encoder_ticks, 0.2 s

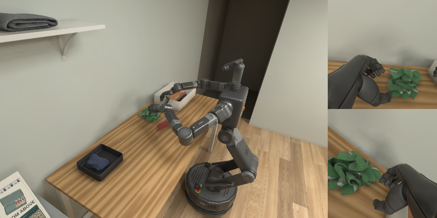R joints 80 21 -82 81 40 -71 65, 629 -61 156, 12 -1 -99, 99 0 12, 43, tips 15 18 124, 21 76 126, 4 76 125, -13 76 122, -28 78 109. L joints 53 58 -51 107 52 -40 77, 570 202 219, 28 -68 -68, -96 -26 -13, 50, tips 15 -14 124, 21 -79 125, 4 -79 125, -13 -80 122, -28 -82 109. Torso joints 308. Base. Camera -145 1441 1052, 40 -77 -50, -87 -48 5
2963,2292,1117,2970,2502,1242,2784,43,15,18,124,21,76,126,4,76,125,-13,76,122,-28,78,109,2654,2710,1467,3262,2643,1591,2925,50,15,-14,124,21,-79,125,4,-79,125,-13,-80,122,-28,-82,109,308,0,0,2048

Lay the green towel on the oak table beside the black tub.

2950,2265,1112,2935,2479,1265,2793,43,15,18,124,21,76,126,4,76,125,-13,77,122,-28,79,109,2573,2738,1512,3268,2634,1704,2994,53,15,-12,124,21,-81,125,4,-81,125,-13,-81,122,-28,-84,109,308,0,0,2048
